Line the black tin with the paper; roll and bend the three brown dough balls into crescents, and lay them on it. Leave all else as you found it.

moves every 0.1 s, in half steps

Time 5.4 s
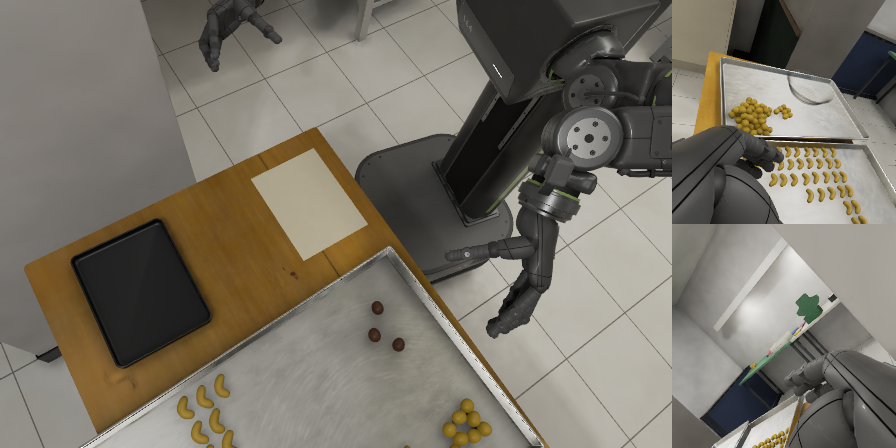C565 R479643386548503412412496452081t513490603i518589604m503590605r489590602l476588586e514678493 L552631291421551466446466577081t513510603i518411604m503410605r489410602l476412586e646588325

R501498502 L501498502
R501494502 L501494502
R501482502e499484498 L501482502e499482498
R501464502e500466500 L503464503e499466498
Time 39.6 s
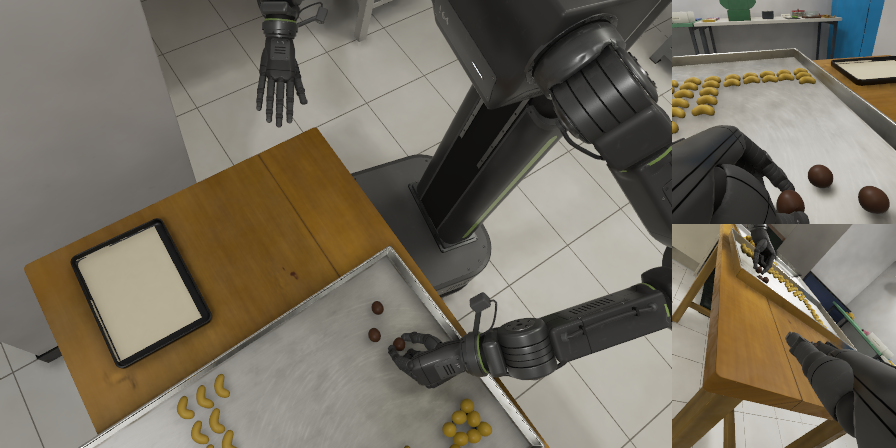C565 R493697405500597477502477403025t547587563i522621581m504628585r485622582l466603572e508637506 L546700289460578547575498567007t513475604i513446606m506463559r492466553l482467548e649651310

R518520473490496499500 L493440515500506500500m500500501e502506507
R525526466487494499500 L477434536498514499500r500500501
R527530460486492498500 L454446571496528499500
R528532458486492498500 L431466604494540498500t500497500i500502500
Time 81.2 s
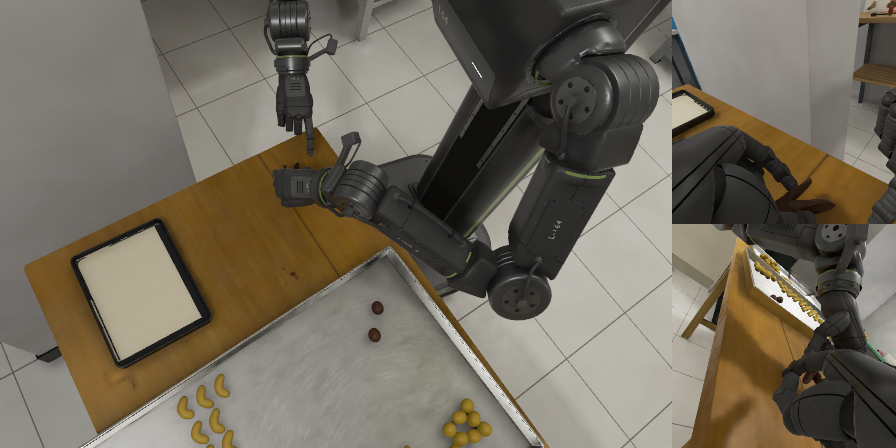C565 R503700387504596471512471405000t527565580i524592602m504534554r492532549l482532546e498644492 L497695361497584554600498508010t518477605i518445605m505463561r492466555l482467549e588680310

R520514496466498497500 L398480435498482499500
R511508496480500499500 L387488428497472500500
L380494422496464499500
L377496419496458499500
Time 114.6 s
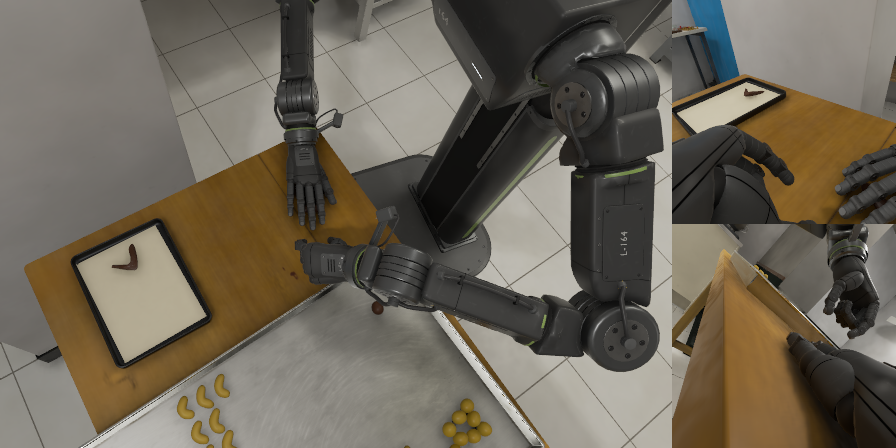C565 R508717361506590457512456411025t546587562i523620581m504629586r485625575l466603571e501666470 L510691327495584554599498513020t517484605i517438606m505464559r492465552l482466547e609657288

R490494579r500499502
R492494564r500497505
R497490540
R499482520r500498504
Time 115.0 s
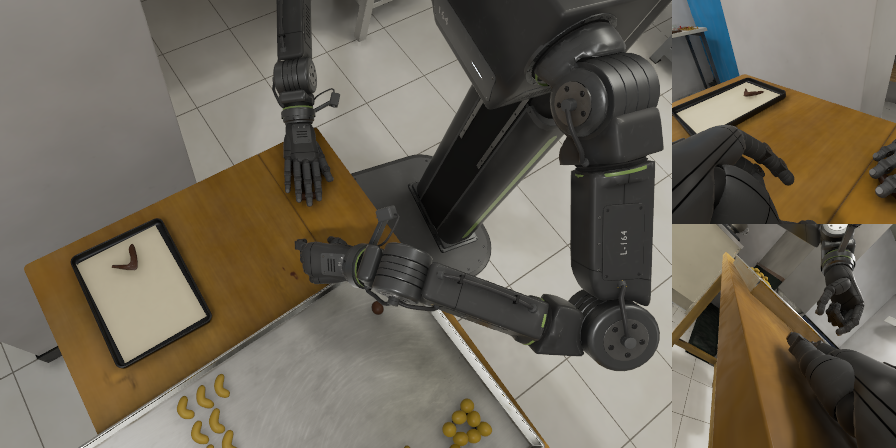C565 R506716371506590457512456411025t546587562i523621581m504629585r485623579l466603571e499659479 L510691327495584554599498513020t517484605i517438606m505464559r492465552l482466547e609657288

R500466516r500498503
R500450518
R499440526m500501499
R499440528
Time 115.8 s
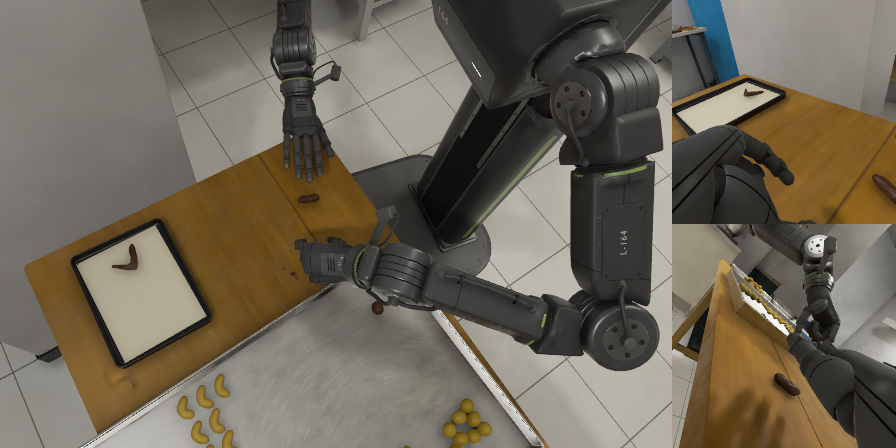C565 R506704377506590457512457411025t546587562i522620582m504629586r485621582l466603571e500653487 L510691327495584554599498513020t517484605i517438606m505464559r492465552l482466547e609657288

R499510492500496500500
R500522482498492499500
R497538470498488499500
R496550465500486500500
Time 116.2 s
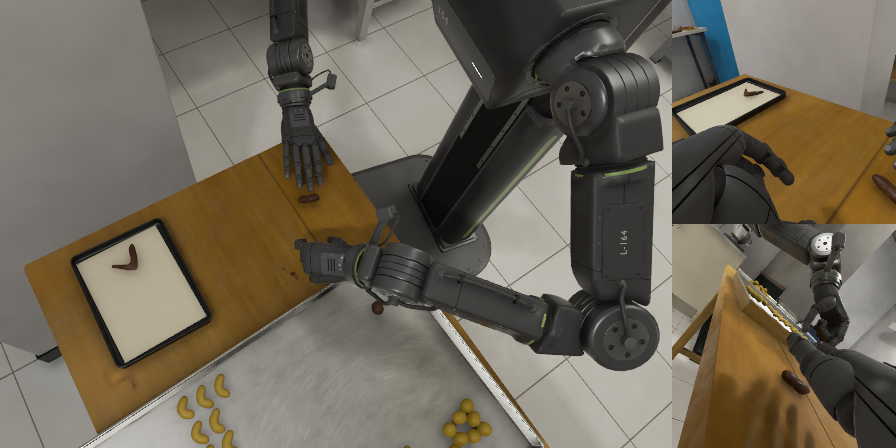C565 R505708373509590457517456412025t546587562i522620582m504629586r485621582l466603571e496652482 L510691327495584554599498513020t517484605i517438606m505464559r492465552l482466547e609657288

R498550466500488500500
R502542470500492500500
R506528478
R503518487
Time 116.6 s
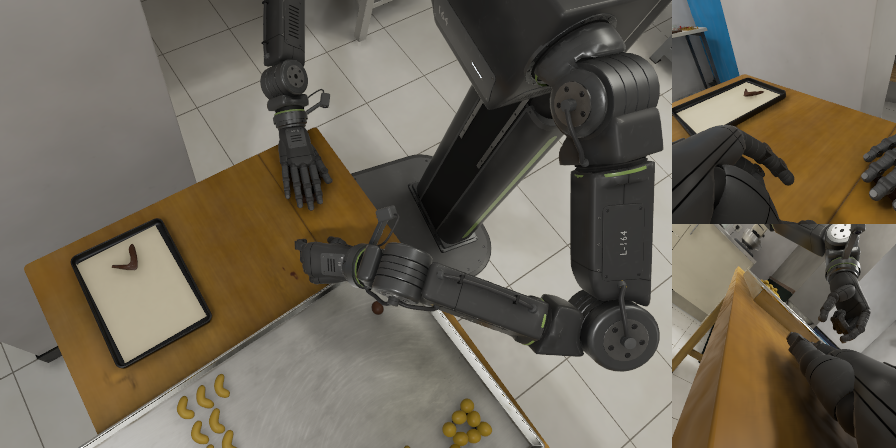C565 R506716368511590458521456413025t546587562i522620582m504629586r485621582l466603571e496658475 L510691327495584554599498513020t517484605i517438606m505464559r492465552l482466547e609657288

R499510507
R495504527
R491500540
R491500540
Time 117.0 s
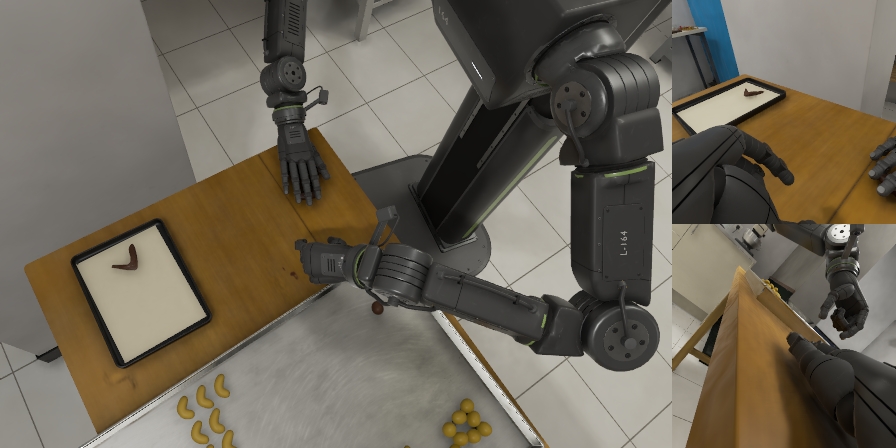C565 R504716372511590457521456413026t546587562i523621581m504630584r485622581l466603571e498659478 L510691327495584554599498513020t517484605i517438606m505464559r492465552l482466547e609657288

R498502517
R505504488
R513506455m500498502e477500453
R516508437e467496434
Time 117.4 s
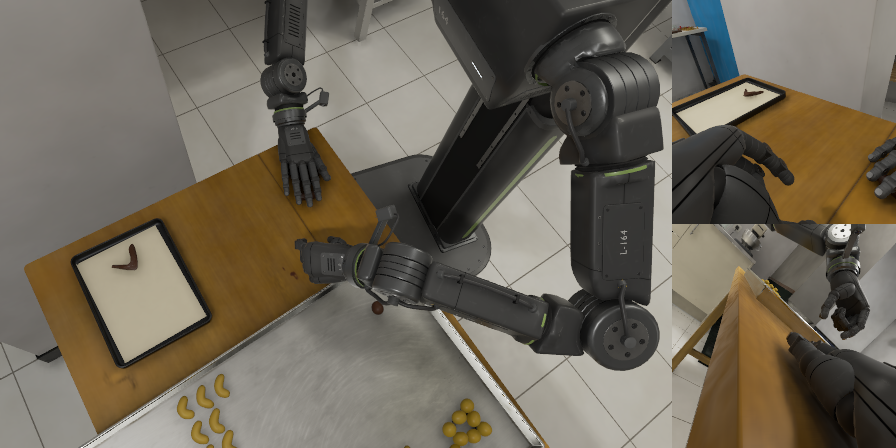C565 R505717369511590457521456413025t546587562i523621581m504629585r485622581l466603571e498660477 L510691328495584554599498513020t517484605i517438606m505464559r492465552l482466547e609657288

R516506437m500498502r501499501
R512504452
R506502484r501499501
R498500517
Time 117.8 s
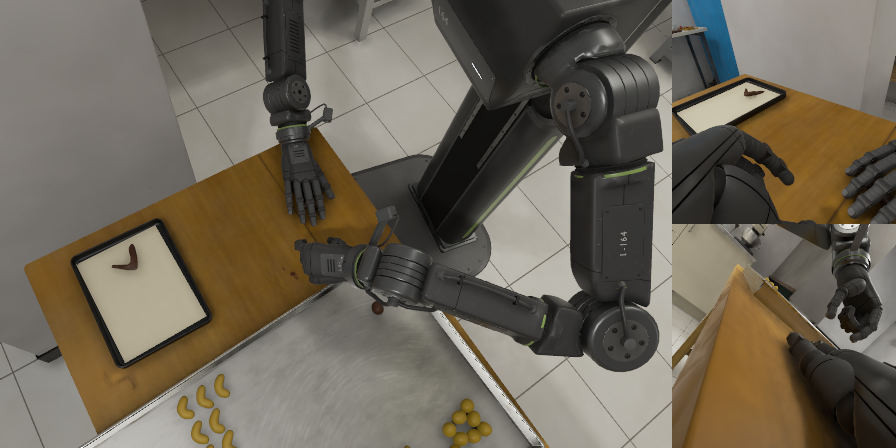C565 R507717362511590457521456413025t546587562i523621581m504628586r486621582l466603571e494659468 L510691327495584554599498513020t517484605i517438606m505464559r492465552l482466547e609657288

R489498549m500499502r500500501
R486496568m500499501
R486494568
R488496553i500499502
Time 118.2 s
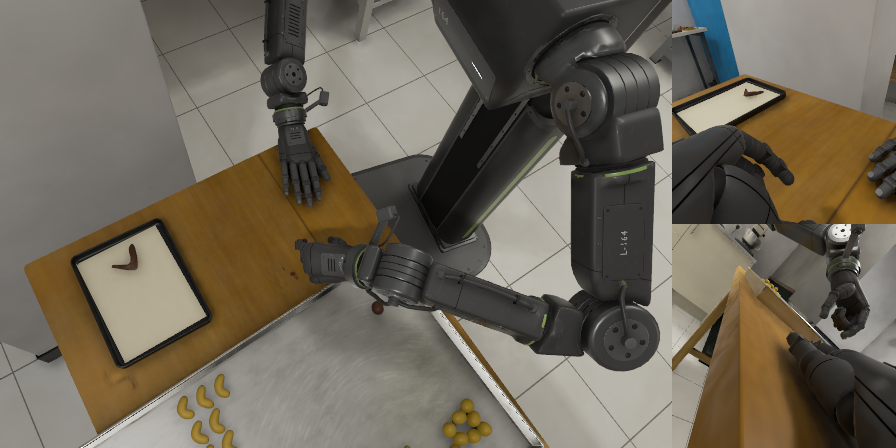C565 R505716372510590457521456413025t546587562i523621581m504629585r485623581l466603571e498659477 L511691327495584554599498513020t517484605i517438606m505464559r492465552l482466547e609657288

R496500520
R505504488
R513506455i499499501m500499502e477500453
R517508438
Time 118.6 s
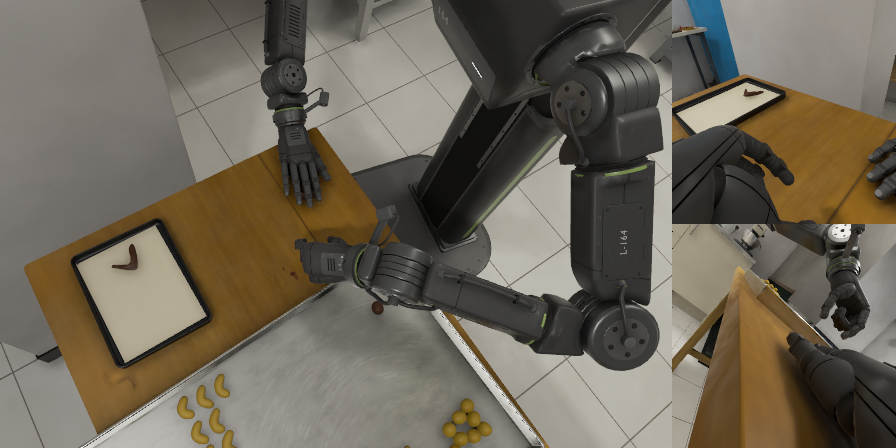C565 R505717369511590457521455413025t546587562i523621581m504629586r485622581l466603571e498660477 L510691328495584554599498513020t517484605i517438606m505464559r492465552l482466547e609657288

R515506437
R512504452
R504502483i500500499
R497502516r500498501
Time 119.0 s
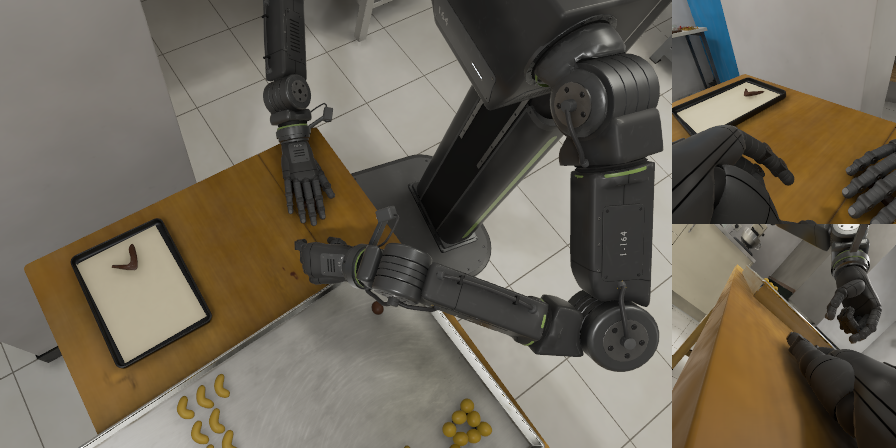C565 R507717362511590457521456413024t546587562i522620583m504628587r485622582l466603571e494659468 L510691327495584554599498513020t517484605i517438606m505464559r492465552l482466547e609657288

R489500549i500500499
R486498568i500500498m500500499
R485496569i500500498
R488496556i500500498
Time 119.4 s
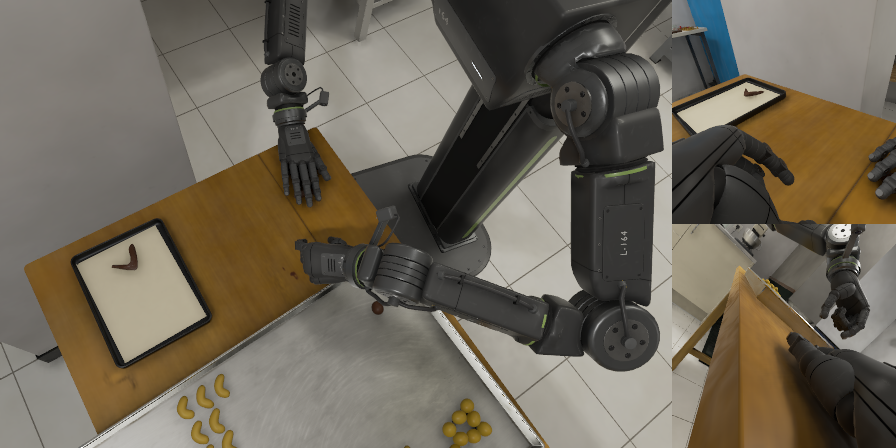C565 R505717372510590457521456413024t546587562i522620582m504628586r485621582l466603571e498659477 L511691327495584554599498513020t517484605i517438606m505464559r492465552l482466547e609657288

R493492536i500501497m500501500
R497484519i500502496m500501500
R498468514i500503494r500499502e485470514
R496450517i500503494m500500499
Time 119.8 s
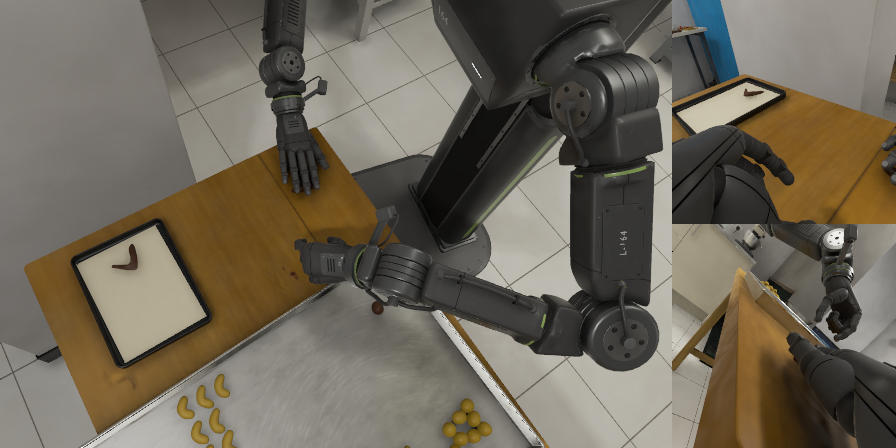C565 R504713375510590457521456413025t546587562i522621581m504629586r485621583l466603571e499657482 L510691327495584554599498513020t517484605i517438606m505464559r492465552l482466547e609657288

R495440524i500502498m500499500r500501500
R495440527r500501499
R497458521m500499500
Rm500499500
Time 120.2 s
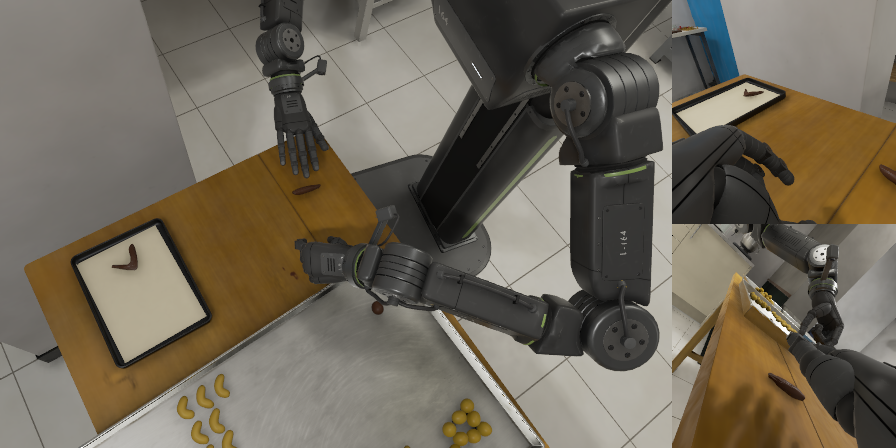C565 R503704380510590457521456413024t546587562i522622580m504625590r485621582l466603571e497650487 L510691328495584554599498513020t517484605i517438606m505464559r492465552l482466547e609657288

Rm500503496
R502498501
hold
Rm500503497
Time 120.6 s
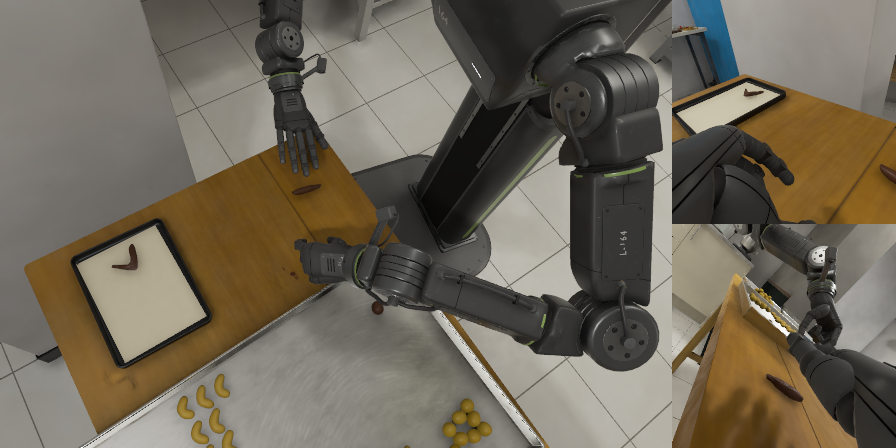C565 R503704380511590457521456413024t546587562i522622580m504626589r485622582l466603571e497649487 L510691327495584554599498513020t517484605i517438606m505464559r492465552l482466547e609657288

Rt501498503i501497504m500498501r500499501
Rt499493509i502487512m500457519r501477516l500494506
Rt494487513i502478518m501417503r504432514l505463517
Rt486483513i502479515m501415464r506413481l513434500
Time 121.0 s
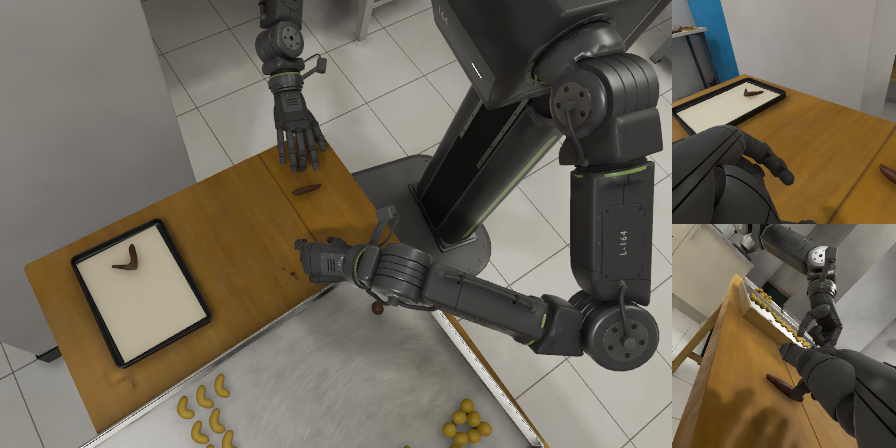C565 R503704380511590457521456413000t543578573i524606594m505564603r487576601l468581586e497649487 L510691327495584554599498513020t517484605i517438606m505464559r492465552l482466547e609657288

Rt483485509m500449447r505436451l514437471
Rt487493502i500493504l517467461
Rt494496501i499494503l507494474
Rt498497501r500501495l499500489
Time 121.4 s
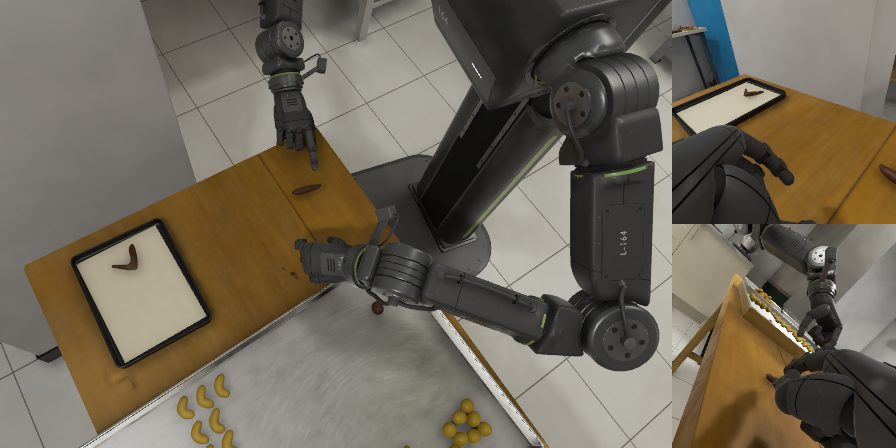C565 R503704380511590457521456413000t528568578i524595601m504533554r491531550l482531549e497649487 L510691327495584554599498513020t517484605i517438606m505464559r492465552l482466547e609657288

Rr500500498l500500496 L502500504
R497496500506498502500t500498501r500501499l500500497 L500504516500496500500
R493494499512496505500 L499510534500492500500
R484490497520492507500 L497520558500486500500
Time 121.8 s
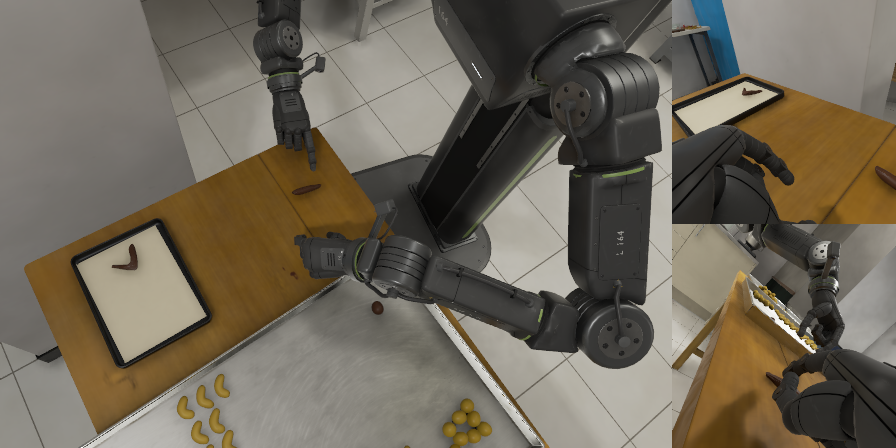C565 R502703380510592462523460411000t528565579i524593602m504533554r491532549l481531546e496648486 L510692331494584554599498516020t517484605i517438606m505464559r492465552l482466547e609659289

R478488494529490509500e458456460 L494526580500482500500
R473486492533488510500e456454453 L492530594499478502500
R473486492535488512500 L492530597499478502500
R479494490530490511500 L493530584499482502500
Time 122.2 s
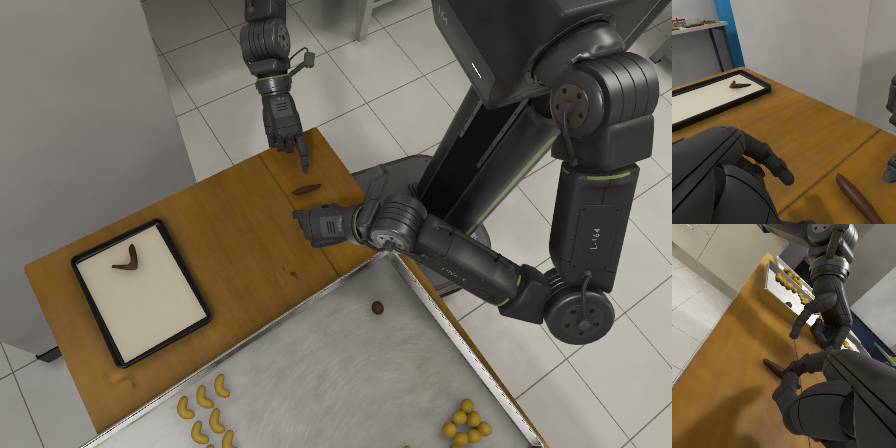C565 R497702379506598480531480407000t528565579i524593602m504533554r491532549l481531546e489640479 L508698347487584553596498528020t517484605i517438606m505464559r492465552l482466547e606672300

R488504487522494508500 L493528568500486500500
R497514482513496503500 L494526550
R504518480506498502500 L494524534500496500500
R507516480 L494518522
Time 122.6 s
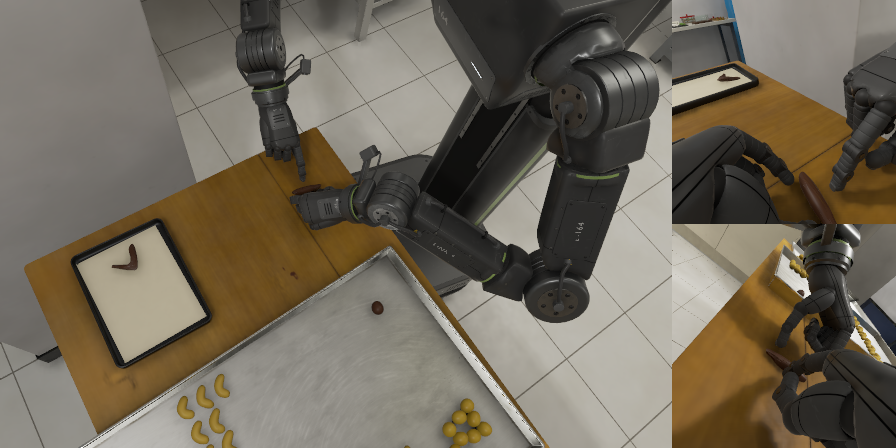C565 R496704376504599489534488407000t528565579i524593602m504533554r491532549l481531546e486640472 L507703355484584552595498532020t517484605i517438606m505464559r492465552l482466547e605679310

R507510482 L497510516
R507504485
R508500488 L499500507
R506500490 Li501500499
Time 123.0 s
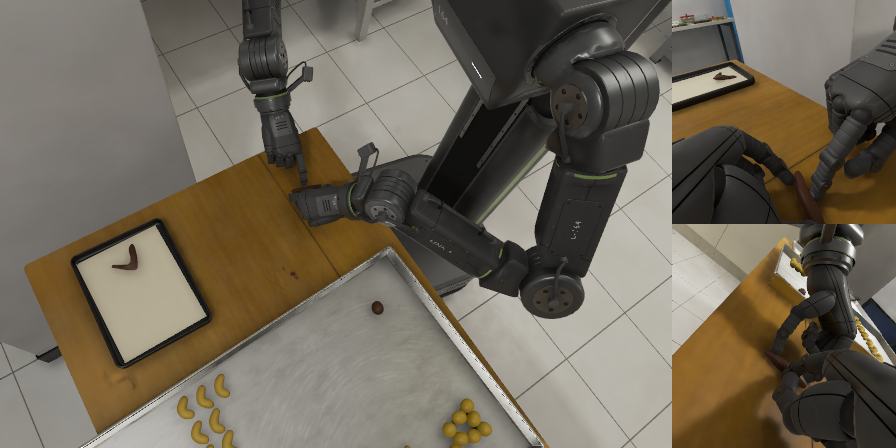C565 R497705373504599489534488407000t528565579i524591602m504533554r491532549l481531546e485641470 L506703357484584552595498532020t517484605i517438606m505464559r492465552l482466547e604681312

R506500490
R505500488i501502499
R506500487i501503499
R506500487i501505498
